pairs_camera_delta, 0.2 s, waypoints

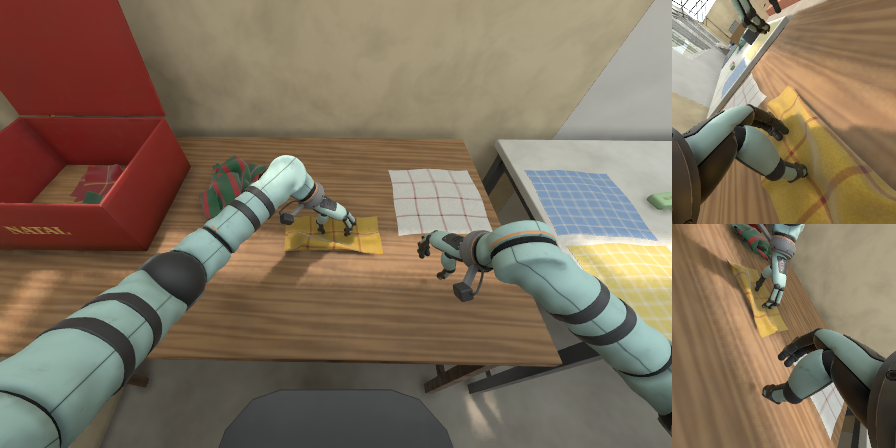R 194 80 549, 0 61 79, -42 -72 55, 40, tips 12 13 104, 18 65 105, 3 65 105. L -4 19 697, 0 61 79, -100 -3 2, 48, tips 13 -9 105, 18 -70 105, 3 -70 105. Base. Head 0 46. Camera 1376, 0 -61 -79

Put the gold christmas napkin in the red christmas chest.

R: position x=+0 y=+0 z=+1 grip=-1 thumb thumb_x=+0 thumb_y=+0 thumb_z=+0 index index_x=+0 index_y=+0 index_z=+0 middle middle_x=+0 middle_y=+0 middle_z=+0 | L: position x=+0 y=+2 z=+3 rotation rx=-0.1 ry=-0.3 rz=-0.4 grip=+1 thumb thumb_x=+0 thumb_y=+0 thumb_z=+0 index index_x=+0 index_y=+0 index_z=+0 middle middle_x=+0 middle_y=-1 middle_z=+0 | head pan=+0.1 tilt=+0.0
